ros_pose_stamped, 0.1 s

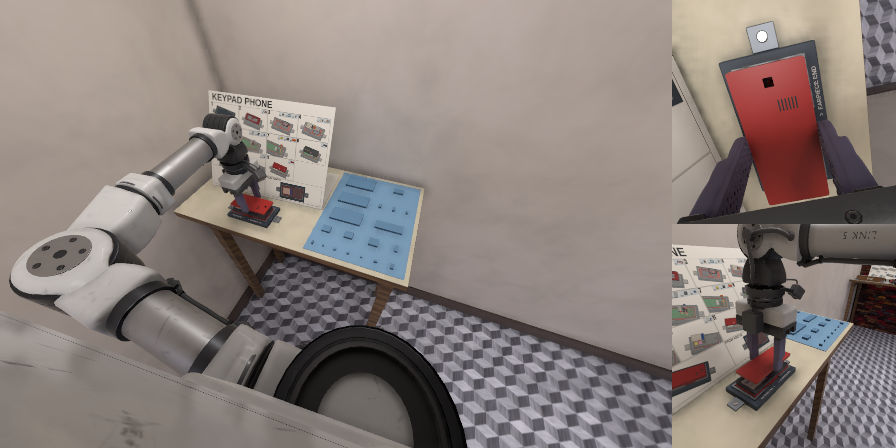R 649 400 54, 0 0 -100, -100 8 0, 54. Camera 244 21 531, 62 17 -77, 27 -96 0
pose: {position: {x: 0.6487, y: 0.4001, z: 0.0538}, orientation: {x: -0.678, y: 0.735, z: 0.003, w: 0.000}}
gripper: {position: 0.0537}

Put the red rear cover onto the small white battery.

pose: {position: {x: 0.6493, y: 0.4054, z: 0.0418}, orientation: {x: -0.678, y: 0.735, z: 0.003, w: 0.000}}
gripper: {position: 0.0479}
